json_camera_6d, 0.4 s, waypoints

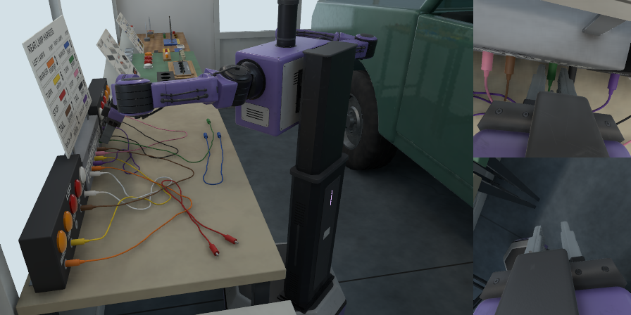R 146 -400 1867, -33 68 65, 64 -35 69, 30. L -461 -70 1392, -49 81 32, -19 -45 87, 23. Base. Camera 626, 0 -89 -46
{"right": {"position": [0.146, -0.400, 1.867], "rotation": [-0.699, -0.642, 0.316, 0.635, -0.354, 0.686], "gripper": 0.030}, "left": {"position": [-0.461, -0.070, 1.392], "rotation": [-0.854, -0.365, -0.372, -0.186, -0.453, 0.872], "gripper": 0.023}, "base": [0.000, 0.000, 0.000]}

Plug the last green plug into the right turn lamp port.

{"right": {"position": [0.146, -0.400, 1.867], "rotation": [-0.699, -0.641, 0.316, 0.635, -0.354, 0.686], "gripper": 0.030}, "left": {"position": [-0.451, -0.083, 1.388], "rotation": [-0.854, -0.365, -0.372, -0.186, -0.453, 0.872], "gripper": 0.023}, "base": [0.000, 0.000, 0.000]}
